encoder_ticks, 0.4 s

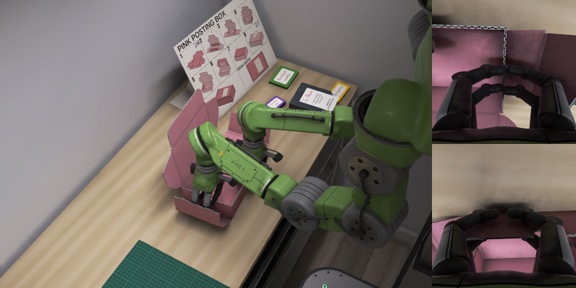R joints -23 -18 61 47 38 -113 -34, 437 -42 27, -3 0 -100, -6 100 0, 11, tips 18 -14 130, 18 13 130, -18 16 130, -18 -16 130. L joints -10 -10 56 51 41 -120 -34, 495 122 59, -1 0 -100, -8 100 0, 0, tips 18 11 131, 18 -4 128, -18 -9 131, -18 5 125. Torso joints 782. Base. Camera 24 890 1287, 34 -58 -74, -87 -50 0
1786,1844,2746,2586,2478,765,1665,11,18,-14,130,18,13,130,-18,16,130,-18,-16,130,1932,1935,2684,2625,2516,682,1661,0,18,11,131,18,-4,128,-18,-9,131,-18,5,125,782,0,0,2048

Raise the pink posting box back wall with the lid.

1784,1829,2771,2596,2487,740,1673,11,18,-13,130,18,14,131,-18,15,131,-18,-15,131,1933,1943,2673,2618,2511,691,1656,0,18,11,131,18,-5,130,-18,-10,131,-18,5,130,782,0,0,2048
